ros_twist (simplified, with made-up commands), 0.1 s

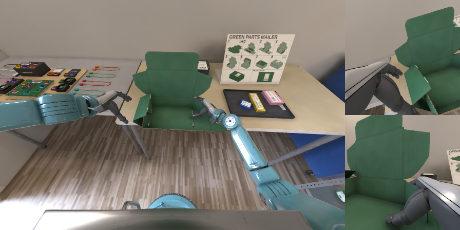R 590 -114 826, 27 74 -62, 93 -3 37, 68, tips 23 6 125, 20 89 125, 4 89 125. L 480 195 946, 15 -42 -89, -99 -11 -12, 96, tips 16 12 123, 22 -105 124, 4 -106 125. Base. Head 0 52. Camera 158 0 1317, 62 0 -79, 0 -100 0

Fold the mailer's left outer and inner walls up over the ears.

right_twist: {linear: {x: 0.000, y: 0.000, z: 0.000}, angular: {x: -0.01, y: -0.15, z: -0.01}}
right_gripper: {position: 0.066}
right_thumb: {thumb_x: 0.000, thumb_y: 0.000, thumb_z: 0.000}
right_index: {index_x: 0.000, index_y: 0.000, index_z: 0.000}
right_middle: {middle_x: 0.000, middle_y: 0.000, middle_z: 0.000}
left_twist: {linear: {x: -0.033, y: -0.025, z: -0.196}, angular: {x: -0.12, y: -0.05, z: 1.11}}
left_gripper: {position: 0.096}
left_thumb: {thumb_x: 0.000, thumb_y: 0.000, thumb_z: 0.000}
left_index: {index_x: 0.000, index_y: 0.000, index_z: 0.000}
left_middle: {middle_x: 0.000, middle_y: 0.000, middle_z: 0.000}
cmd_vel: {linear: {x: 0.000, y: 0.000}, angular: {z: 0.00}}
head: {pan: 0.00, tilt: 0.00}
